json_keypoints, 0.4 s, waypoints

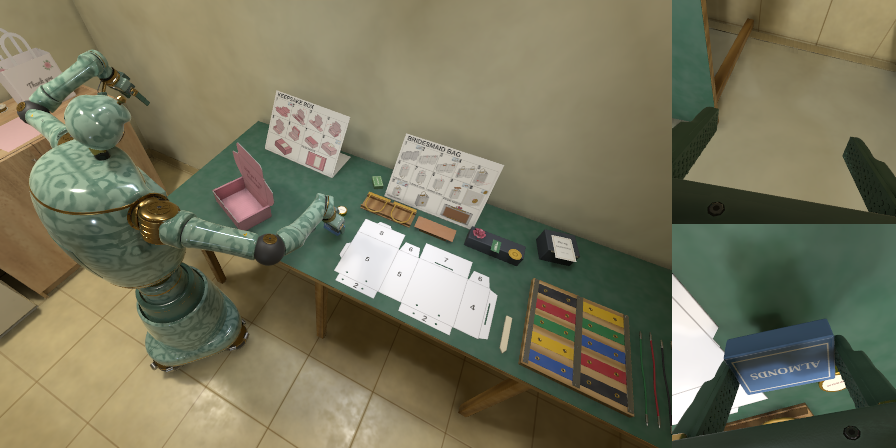R 584 -463 70, 36 3 -93, -7 100 1, 74. L 387 496 334, 44 9 -90, -20 98 0, 104. Base. Camera -58 -972 1109, 49 38 -78, 65 -76 3
{"right": {"points": [540.9, -466.8, 181.8, 587.5, -510.5, 69.7, 581.3, -416.3, 70.2]}, "left": {"points": [334.4, 485.8, 441.5, 373.9, 557.1, 333.7, 399.2, 435.7, 334.1]}, "base": [0.0, 0.0, 0.000]}

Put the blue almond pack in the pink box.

{"right": {"points": [506.6, -447.5, 248.2, 550.1, -491.9, 135.7, 548.5, -400.0, 136.4]}, "left": {"points": [334.2, 485.9, 441.4, 373.8, 557.2, 333.7, 399.1, 435.7, 334.1]}, "base": [0.0, 0.1, 0.000]}
